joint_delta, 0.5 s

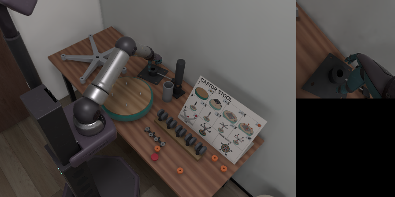R joints -19 70 6 63 -38 12 37, 710 266 81, 0 0 -100, 96 28 0, 85, tips 15 -3 124, 24 97 126, 6 97 125, -10 40 66, -21 39 60. Torso joints 671. Base. Camera -192 -673 1307, 43 47 -77, 74 -67 1

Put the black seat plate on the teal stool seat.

R487554478465503476512501t500500500i500500500m500500500l500500500 B500500500
